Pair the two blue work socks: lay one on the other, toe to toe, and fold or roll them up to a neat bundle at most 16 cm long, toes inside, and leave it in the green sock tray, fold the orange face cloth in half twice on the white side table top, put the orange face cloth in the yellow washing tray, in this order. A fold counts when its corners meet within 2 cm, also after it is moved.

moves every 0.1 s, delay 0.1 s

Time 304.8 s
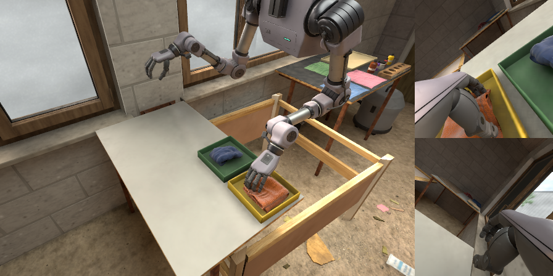C538 R442617517462591482423458452036t515521624i523572625m505572625r487573621l467573610e543626562 L553681410495600495575507565067t515490626i524409627m505407625r485408621l463408608e639619474

Lt501503499i500500499m500501500r500503500
L500502500t500504499r500503500
Lt500505499l500501500
L500497501t500503500i500501500m500502500r500504500l501503500
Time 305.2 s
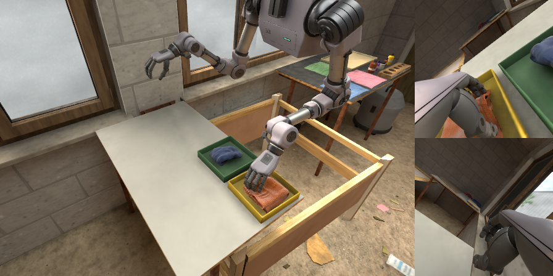C538 R442617517462591482423458452036t515521624i523572625m505572625r487573621l467573610e543626562 L553681410495600495575507565069t515493625i524409626m505408625r485411621l463412609e639619474

L501491501t500502500m500503500
L501486500t501489500i500507500m500505500r500503500
L500484499500502500500t502473497i499514500m500509499
L501483496500506500500t503459491i498522498m500512498r500501500l500501500
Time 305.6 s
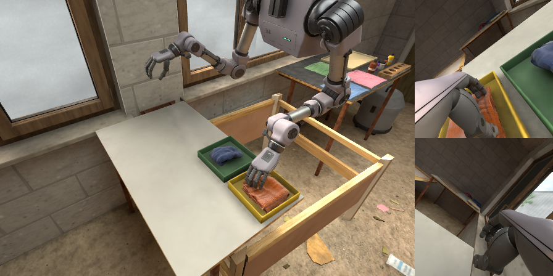C538 R442617517462591482423458452036t515521624i523572625m505572625r487573621l467573610e543626562 L553676410495600495576507565054t516483625i524416626m505413625r486415621l464415609e640618475

L502484494500512500500t503464488i498523496m500516498r500504500l501504500
L503486492500515500500t499521502i501492500m500498501r500501500l500501500
L502491494500510500500l500499500
hold
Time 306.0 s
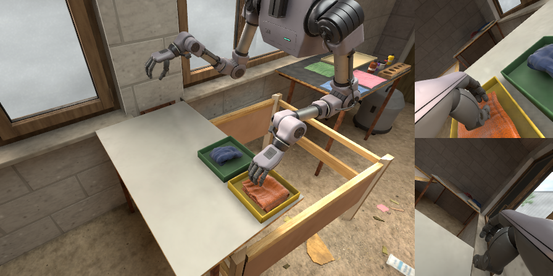C538 R442617517462591482423458452036t515521624i523572625m505572625r487573621l467573610e543626562 L554670408494600496585507552030t517469622i523426625m505421625r486417621l464417609e645618467

hold
hold
hold
hold
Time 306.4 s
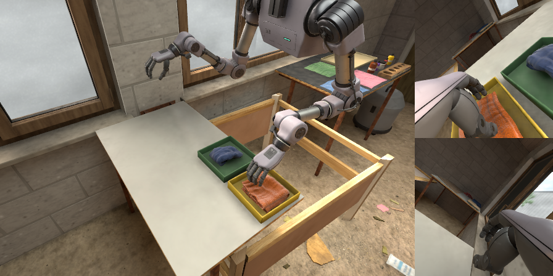C538 R442617517462591482423458452036t515521624i523572625m505572625r487573621l467573610e543626562 L554670408494600496586507551059t515490625i524416625m505416625r486416621l464415609e646618465

Lt499502500i500498500m500503499
Lt500508500i501491501m500517492r501511497l501504501
Lt500515500i502485500m500532476r502531484l505522497
Lt500518499i501483499m500535462r503542460l509545477
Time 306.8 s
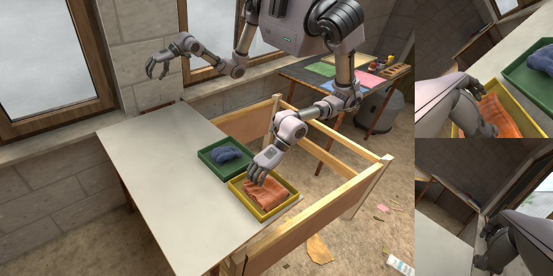C538 R442617517462591482423458452036t515521624i523572625m505572625r487573621l467573610e543626562 L554670408494600496586507551062t515498625i525407626m505435615r487430617l466423610e646618465

Lt500514498i501488498m500522460r502529455l508541456
Lm500509474r500512464l504521456
Lm500501489r500502483
Lm500500496r500500493
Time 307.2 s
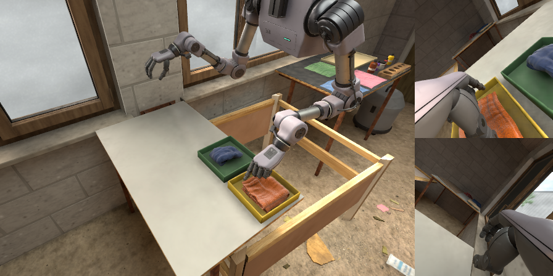C538 R442617517462591482423458452036t515521624i523572625m505572625r487573621l467573610e543626562 L554670408494600496586507551069t515511623i526398626m505457576r489460569l473463562e646618465

Lt500501500l500500497
Lr500500499
L500500500500501500500t500492502i500501500l500500499
L499500498499506499500t500488502i499504500
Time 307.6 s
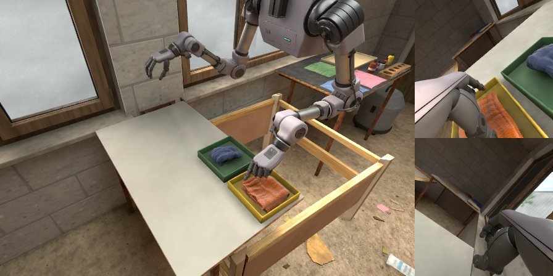C538 R442617517462591482423458452036t515521624i523572625m505572625r487573621l467573610e543626562 L554670408494600496586507551068t515511623i525400626m505456574r489460566l473463560e646618465

L497499496498511497500t500488501i499506500
L495499494498514496500t500490500i499505499
L495499494498516496500t500491499
L495499494498518496500t500496500i500505499
